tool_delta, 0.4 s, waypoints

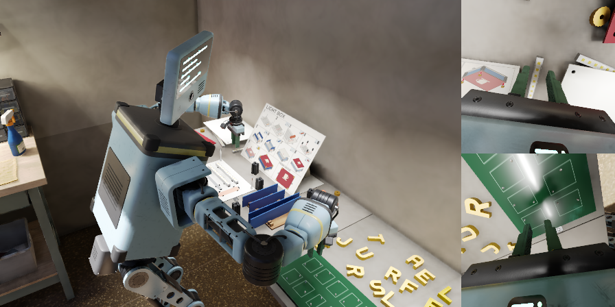R 288 882 833, 0 100 -1, -96 0 -29, 24. L 33 927 1650, 0 100 0, -45 0 89, 32. Base. Camera 1842, 0 51 86, 100 -1 0

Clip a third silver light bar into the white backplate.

L500500541499500500500 B500500500
